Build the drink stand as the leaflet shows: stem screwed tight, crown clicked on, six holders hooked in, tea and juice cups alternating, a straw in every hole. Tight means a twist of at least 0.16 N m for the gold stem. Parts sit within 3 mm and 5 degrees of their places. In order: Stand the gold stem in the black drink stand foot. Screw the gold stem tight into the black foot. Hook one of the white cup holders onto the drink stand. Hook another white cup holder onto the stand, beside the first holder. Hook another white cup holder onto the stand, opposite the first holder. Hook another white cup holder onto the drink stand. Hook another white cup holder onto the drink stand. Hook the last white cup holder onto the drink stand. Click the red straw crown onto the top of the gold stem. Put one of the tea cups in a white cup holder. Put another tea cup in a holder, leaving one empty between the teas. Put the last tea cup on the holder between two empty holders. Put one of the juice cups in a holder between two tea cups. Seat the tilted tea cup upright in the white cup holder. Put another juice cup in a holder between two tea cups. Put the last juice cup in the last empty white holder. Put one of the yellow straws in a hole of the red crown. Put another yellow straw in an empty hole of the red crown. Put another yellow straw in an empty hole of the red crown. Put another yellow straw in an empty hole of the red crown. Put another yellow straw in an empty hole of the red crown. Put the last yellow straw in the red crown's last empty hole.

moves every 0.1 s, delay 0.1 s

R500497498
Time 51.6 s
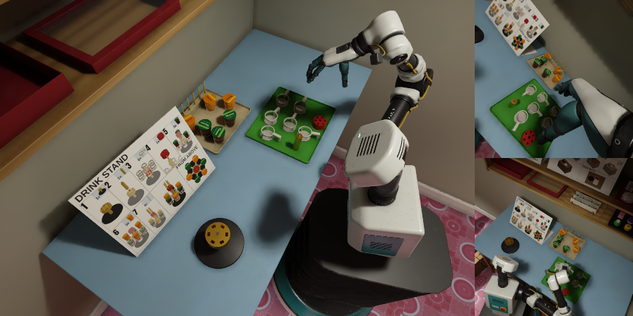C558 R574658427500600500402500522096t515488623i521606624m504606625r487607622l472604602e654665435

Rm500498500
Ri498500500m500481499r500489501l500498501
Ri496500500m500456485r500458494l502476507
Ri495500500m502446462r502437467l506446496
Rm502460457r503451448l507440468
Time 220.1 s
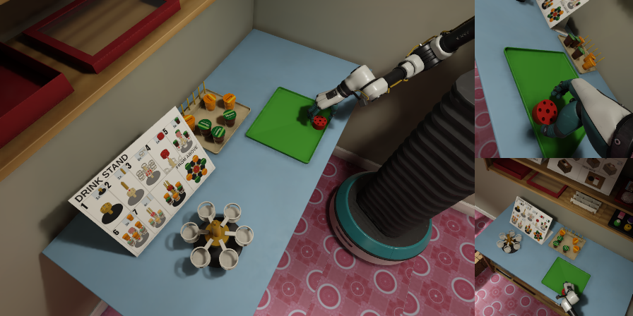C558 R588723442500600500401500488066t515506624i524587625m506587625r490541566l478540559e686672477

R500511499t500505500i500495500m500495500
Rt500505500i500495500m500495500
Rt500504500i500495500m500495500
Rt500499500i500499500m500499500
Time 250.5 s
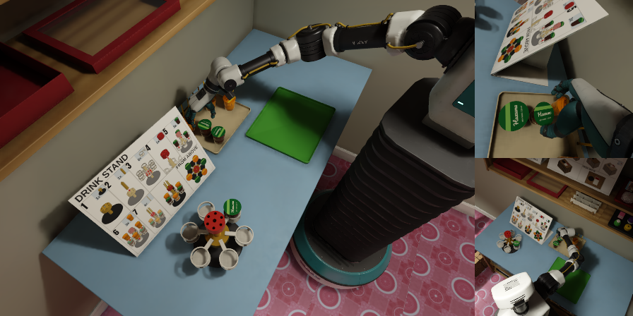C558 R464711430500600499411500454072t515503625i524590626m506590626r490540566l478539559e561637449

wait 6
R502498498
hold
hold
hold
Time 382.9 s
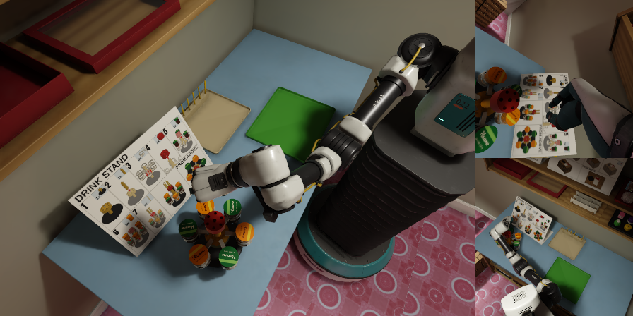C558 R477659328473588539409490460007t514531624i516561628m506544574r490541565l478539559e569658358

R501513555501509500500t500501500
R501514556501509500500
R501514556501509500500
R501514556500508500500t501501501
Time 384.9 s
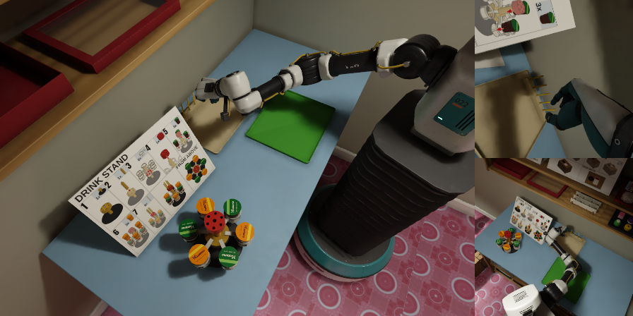C558 R470691439499588548402490516008t515531624i516565626m506544574r490541566l479539559e564663451

R490514555500508500500
R490514555500509500500
R491513552500508500500
R492512549500507501500
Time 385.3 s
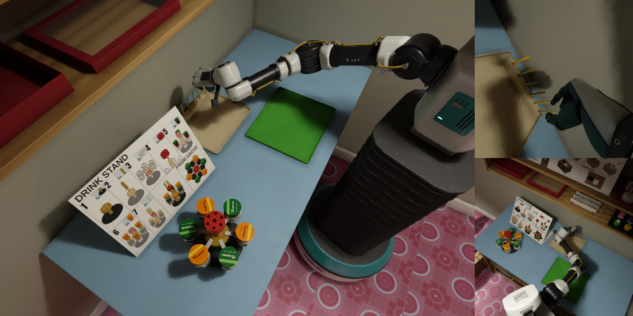C558 R466698461505588547404491528008t515531624i516565626m506544574r490541566l479539559e564657457

R494510542501506501500
R495508534501505501500
R497505522501504500500
R499503513
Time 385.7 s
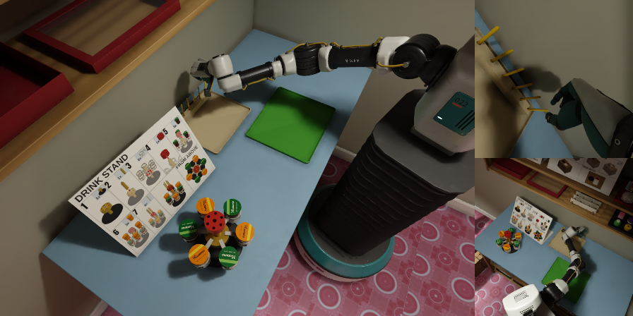C558 R462702479509588547407490537008t515531624i516565626m506544574r490541566l479539559e562658454

R501501506
hold
hold
hold
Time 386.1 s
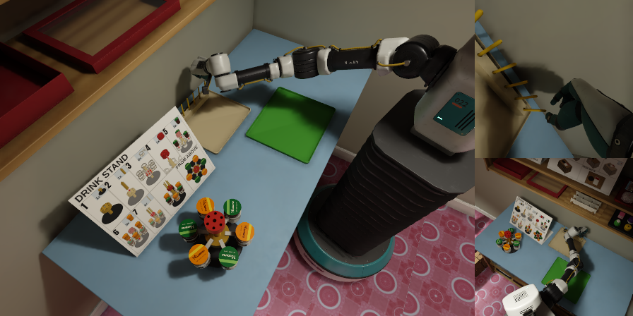C558 R462704483510588547408490538008t515531624i516565626m506544574r490541566l479539559e561659451

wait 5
R502497499
hold
hold
hold
R504503501500501500500
R504508503
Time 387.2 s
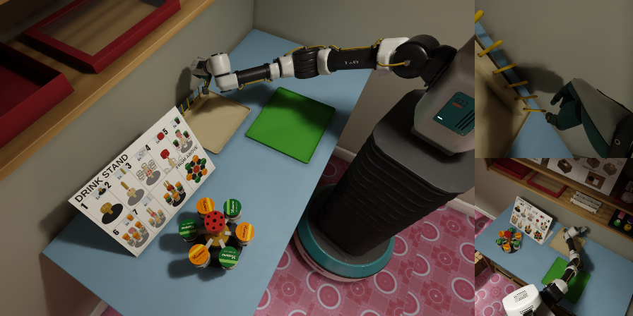C558 R462704482510588547408490538008t515531624i516565626m506544574r490541566l479539559e561659451

R504511503
R503509502
R502507500
R502505499
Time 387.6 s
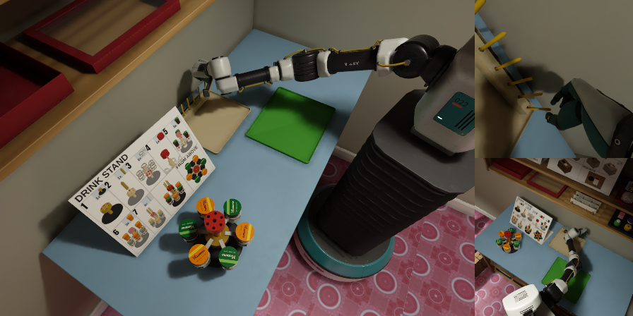C558 R462709484510588547408490539008t515531624i516565626m506544574r490541566l479539559e561660449

R502502499
hold
hold
hold
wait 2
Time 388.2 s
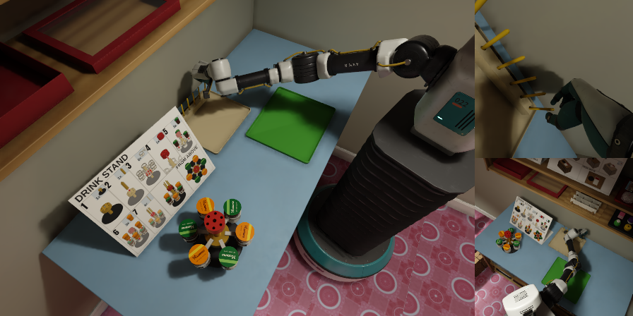C558 R462710484510588547408490539008t515531624i516565626m506544574r490541566l479539559e561661448

hold
R502497499t500505500i500496500
R502497498
Rt500505500i500496500
Rt500505500i500496500
Rt500504500i501496500
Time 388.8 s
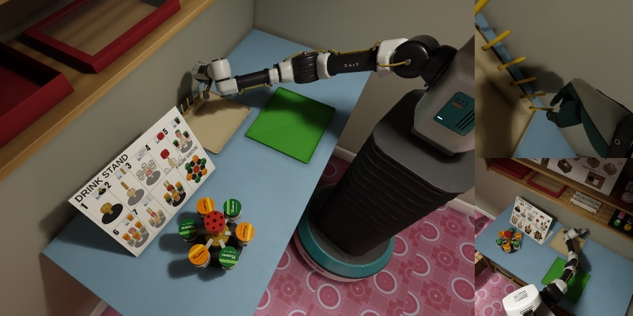C558 R462710483510588547408490539001t515536624i516561626m506544574r490541566l479539559e561662448

Rt500505500i501496500
Rt500505500i501495500
Rt500502500i500496500
Rt500504498i500495498m500500499r500500499l500500499
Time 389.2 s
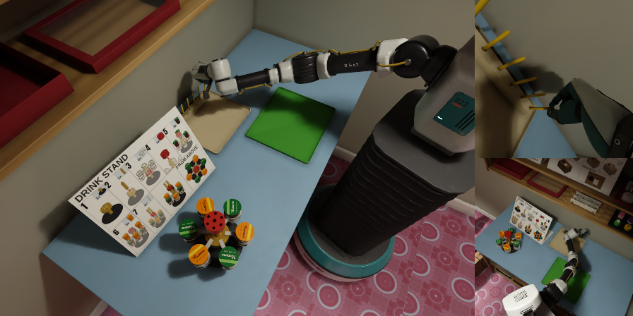C558 R462710483510588547408490539000t515540625i516557627m506544574r490541566l479539559e561662448

R503495500m500500497r500500497l500500498
R503490501t501508498i501493498l500500497
R503482501m500500497r500500497
R503476501i501493498m500500497r500500497l500501498
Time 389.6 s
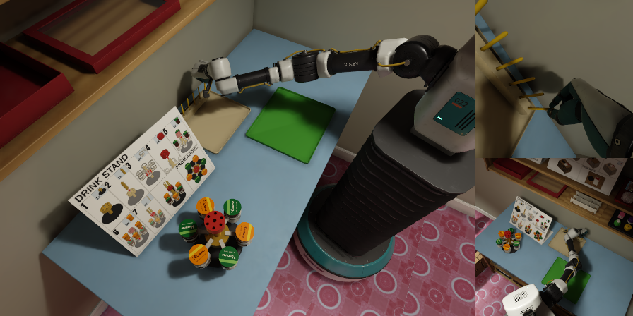C558 R462708483510588547408490539000t515542624i516555626m506544571r490541563l479539557e561661449

R504472500t500503499r500501498
R504469497
R506470485500498501500t500504499i501495499m500500499
R511475468499495501500t500505498i501494498m500500499r500500499l500500499
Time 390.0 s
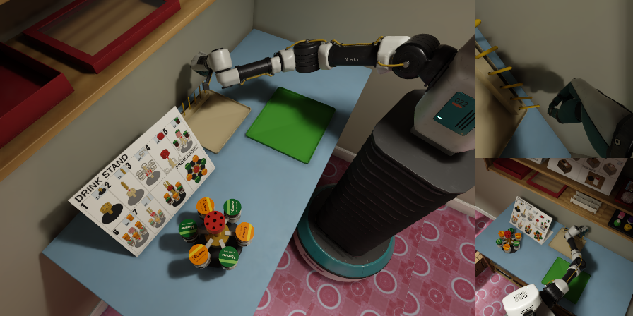C558 R463698483510588547408490539000t515543624i516554626m506544569r490541561l478540555e562655455

R514483458499493500500t500506498i501493498m500500498
R515488459500494499500r500500498l500500499
R512491465500495499500e497461510
R509493474t501504499i501496499e495462505
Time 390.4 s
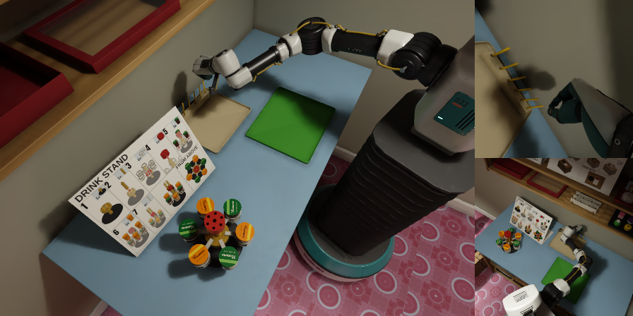C558 R467692468506588548406489531000t515543624i516554626m506544567r490541560l478540554e564642465

R506496486499498499500m500500501r500500501l501500500e495476501
Ri501496498
Rt500504498
hold
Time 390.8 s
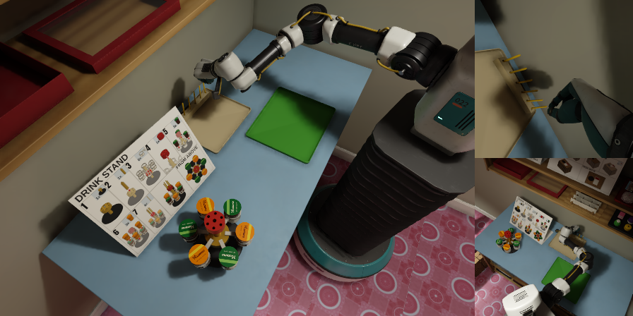C558 R468691463505588548405490529000t515543624i517554626m506544568r490541560l479540554e563632466

hold
hold
hold
Rt500503499
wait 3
R500499506500501501500e505529498
R498503510500502501500t500500499i500499500m500500502r500500501l500500501
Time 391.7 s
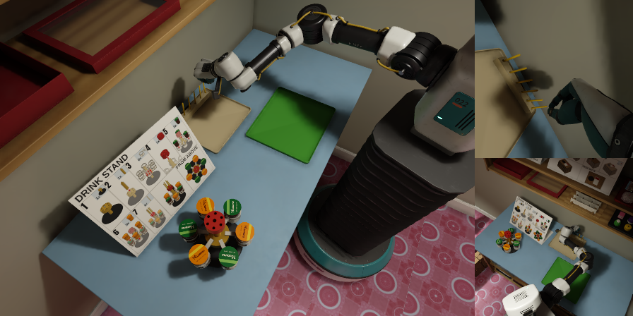C558 R468691463505588547405490529000t515542624i517554625m506544568r490541560l479540554e563632466

R497509515500502500500t500493500i499505500m500500504r500500502l500500502
R494512521501503500500t500488500i499509500m500500506
R492515527501504500500i499509500r500500502l500500502
R491518529500505500500r500500502
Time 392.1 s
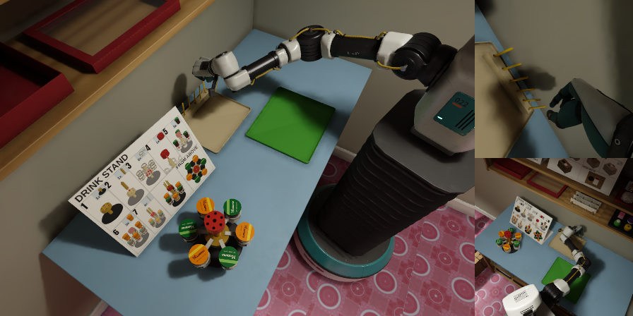C558 R465695471507588547406490532003t515534624i516560625m506544573r490541562l479540556e564647463

R491516528500504501500l500500502
R492513524501503501500r499500502
R495510518501503501500
R498506511l500499501
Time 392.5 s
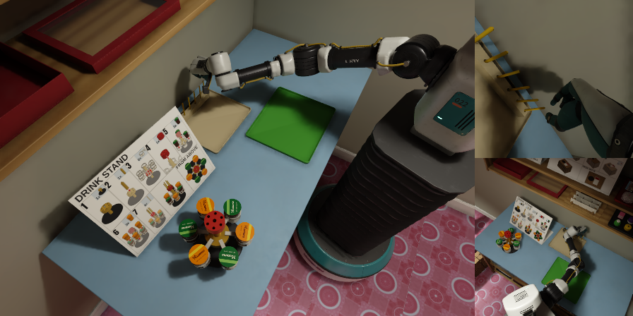C558 R461702481510588547408490537008t515530624i516564626m506544574r490541564l478540558e562657453

R500502506t500501500r500499501
R501499503
hold
hold
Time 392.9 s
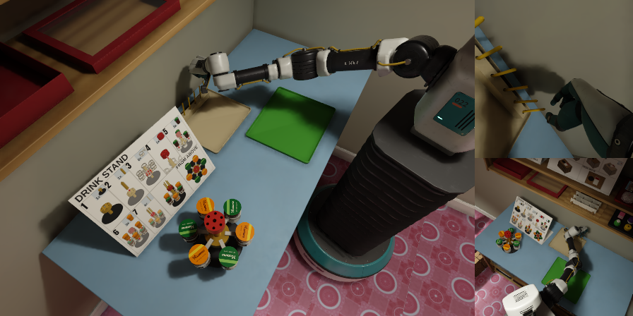C558 R460704484510588547408490539008t515531624i516564626m506544574r490540566l478539559e560659449

Rl501500500
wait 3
R502502499
R502507499
R502511499500500499500
R502510499
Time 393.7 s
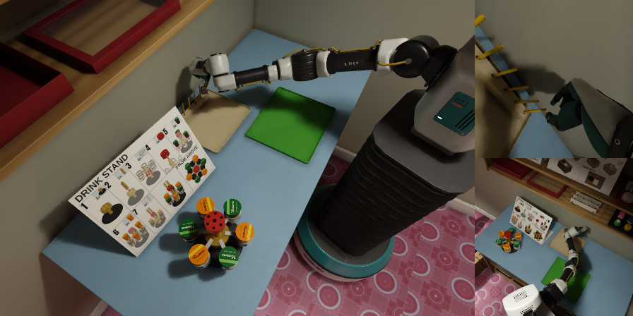C558 R460705484509588547408489538007t515531624i516564626m506544574r490540566l479539559e560660448

R502507499
R503505499
R503502500
hold
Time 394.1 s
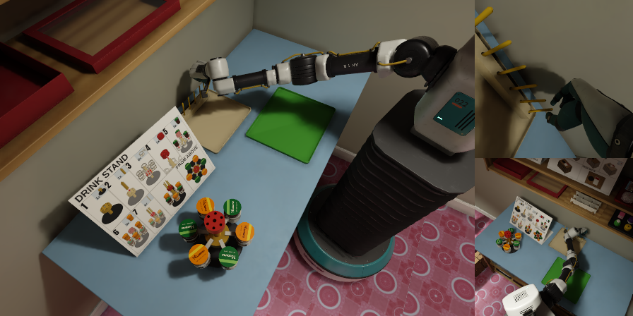C558 R460710483510588547408490539007t515531624i516564626m506544574r490540566l479539559e559661444

hold
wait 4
Rt500503501i500496501
hold
Rt500504500i501494500
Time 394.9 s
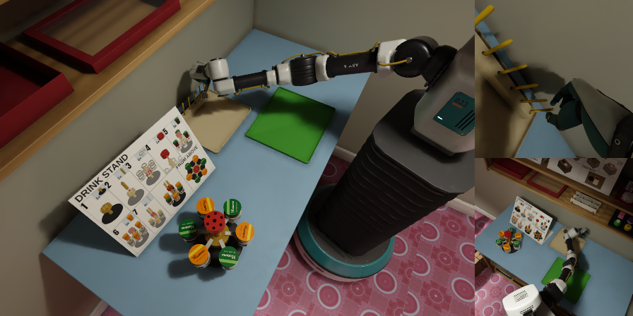C558 R460710484510588547408490538005t515532624i515562626m506544574r490540566l479539559e559661444

Rt500505500i501492499
Rt500505500i501493499
Rt500504500i501494499
Rt500502499i500497499
